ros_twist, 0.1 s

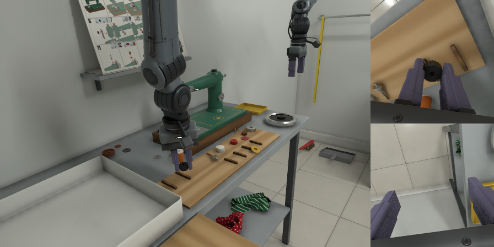R 158 -365 181, 0 0 -100, 0 100 0, 94. L 131 464 81, 9 -16 -98, 67 74 -6, 25. Base. Camera -324 903 449, 66 -66 -36, -73 -68 -7

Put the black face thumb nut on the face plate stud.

right_twist: {linear: {x: 0.000, y: 0.000, z: 0.000}, angular: {x: 0.00, y: 0.00, z: 0.00}}
right_gripper: {position: 0.094}
left_twist: {linear: {x: 0.121, y: -0.055, z: 0.062}, angular: {x: -0.61, y: -0.29, z: 0.11}}
left_gripper: {position: 0.019}
cmd_vel: {linear: {x: 0.000, y: 0.000}, angular: {z: 0.00}}
